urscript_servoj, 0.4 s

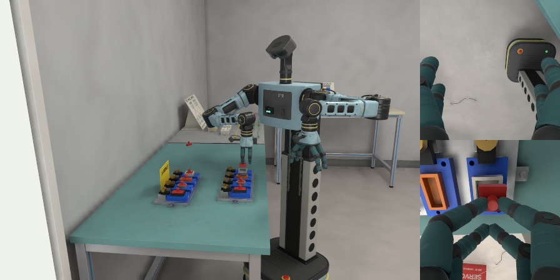R joints 62 23 -82 119 66 -100 -131, 317 -14 92, -1 -1 -100, -72 -70 1, 7, tips 19 -8 130, 19 15 131, -19 4 130, -19 -6 130. L joints 88 92 -83 119 -88 94 -63, 373 401 199, 0 0 -100, 0 -100 0, 112, tips 19 66 131, 19 -66 131, -19 -66 131, -19 66 131. Torso joints 767. Base. Camera 1412 1162 621, -57 -78 -25, -80 60 -3
servoj([1.0820, 0.3969, -1.4319, 2.0823, 1.1510, -1.7433, -2.2913]) # right
rq_move(238) # right
set_thumb([0.019, -0.008, 0.130]) # right
set_index([0.019, 0.015, 0.131]) # right
set_middle([-0.019, 0.004, 0.130]) # right
set_ring([-0.019, -0.006, 0.130]) # right
servoj([1.5354, 1.6097, -1.4548, 2.0809, -1.5318, 1.6413, -1.0966]) # left
rq_move(0) # left
set_thumb([0.019, 0.066, 0.131]) # left
set_index([0.019, -0.066, 0.131]) # left
set_middle([-0.019, -0.066, 0.131]) # left
set_ring([-0.019, 0.066, 0.131]) # left
set_torso([0.767])
set_base([0.000, 0.000, 0.0000])

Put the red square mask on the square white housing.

servoj([1.0662, 0.3918, -1.4551, 2.0667, 1.1191, -1.7119, -2.3081]) # right
rq_move(255) # right
set_thumb([0.019, 0.004, 0.125]) # right
set_index([0.019, -0.004, 0.122]) # right
set_middle([-0.019, -0.013, 0.121]) # right
set_ring([-0.019, 0.011, 0.121]) # right
servoj([1.5352, 1.6099, -1.4551, 2.0802, -1.5311, 1.6404, -1.0977]) # left
set_base([0.000, 0.000, -0.0001])
